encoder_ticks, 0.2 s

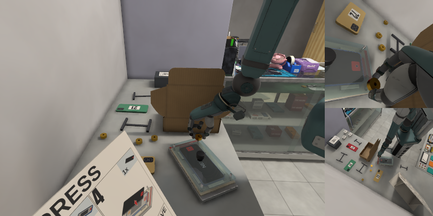R joints -33 33 139 -29 0, 398 240 54, 0 0 -100, 84 54 0, 9, tips 10 30 124, 20 63 125, 7 45 69. Torso joints 721. Base. Camera 78 664 452, 68 -55 -49, -62 -78 1
1670,2425,3632,1716,2054,9,10,30,124,20,63,125,7,45,69,721,0,0,2048

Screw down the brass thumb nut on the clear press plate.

1671,2425,3633,1715,2053,0,17,35,123,16,58,124,7,45,69,721,0,0,2048
